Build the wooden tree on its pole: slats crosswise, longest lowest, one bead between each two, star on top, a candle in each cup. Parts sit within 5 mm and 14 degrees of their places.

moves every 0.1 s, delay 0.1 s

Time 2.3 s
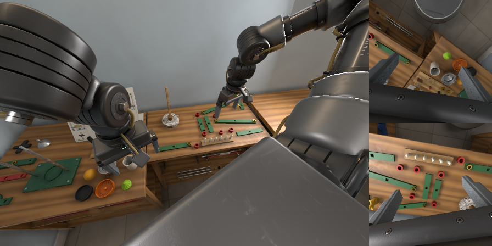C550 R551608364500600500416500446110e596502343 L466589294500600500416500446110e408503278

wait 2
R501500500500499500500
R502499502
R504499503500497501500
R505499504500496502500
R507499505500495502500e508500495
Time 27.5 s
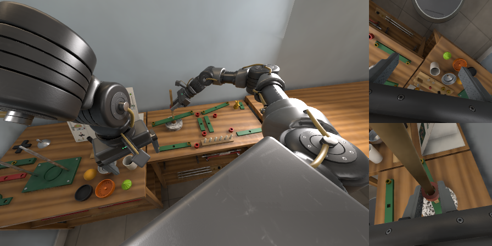C550 R479638398427567487482500598027e574570367 L466589294500600500416500446110e408502278

R501540499
R500530500
R500519500500500500500
R500509500
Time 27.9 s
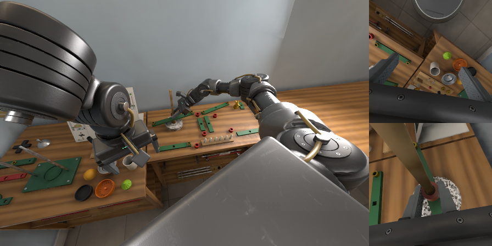C550 R479652398427567487482500598027e571577366 L466589294500600500416500446110e408502278

hold
hold
hold
R500499500500500500516
R502498500500500500525
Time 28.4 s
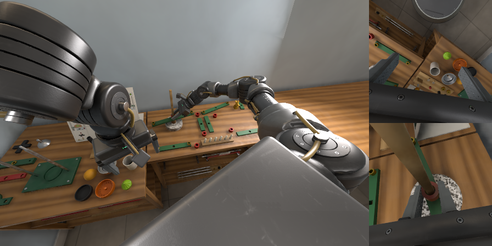C550 R479654398427567487482500598027e571578366 L466589294500600500416500446110e408502278

R510491503500502500500
R520485506500507500500
R528485514500518499500
R532490519500529498500
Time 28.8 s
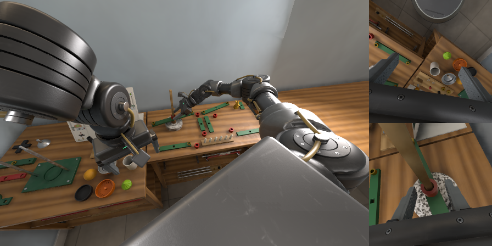C550 R484650400427567491488500599052e580575364 L466589294500600500416500446110e408502278

R536492525499540497500
R540492528499547496500e538494485
R543492530498550496500e529492488
R544491529498550497500e517493493
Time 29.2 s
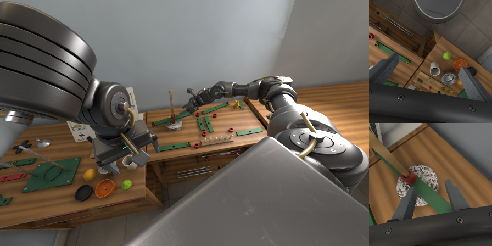C550 R499647410436571530543500590052e594574358 L466589294500600500416500446110e408503278

R547493528498550497500
R547493527497550497500
R549493527497551497500
R549492525496551498500
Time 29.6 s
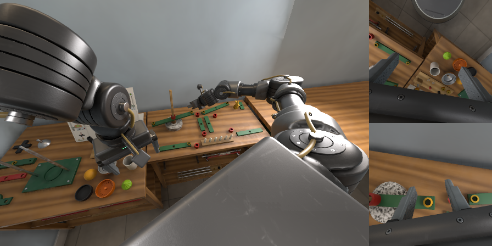C550 R517644421471574560590501543052e594572359 L466589294500600500416500446110e408503278

R548492523496551499500
R548492522496551499500
R547493520496551499500e450494519
R547494518495551500500e446484519
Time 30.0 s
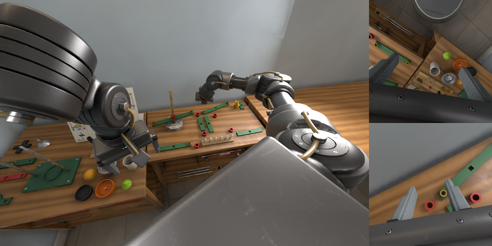C550 R537641430514578561597501476052e580572365 L466589294500600500416500446110e408503278

R544493515496549501500e445477517
R541492513496546501500e442476514
R533492510497538501500e447483509
R525492508498529501500
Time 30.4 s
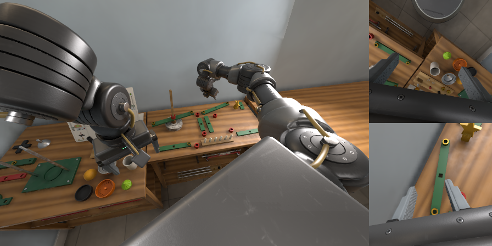C550 R554638436545581537563500422052e560563370 L466589294500600500416500446110e408502278

R513496504499517501500
hold
hold
R500499499
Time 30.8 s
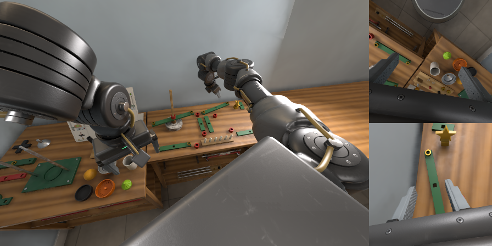C550 R559637438551582526546500411052e552563370 L466589294500600500416500446110e408502278

hold
hold
R500501500 L500501500
R500506500e499507500 L500506500e500506500
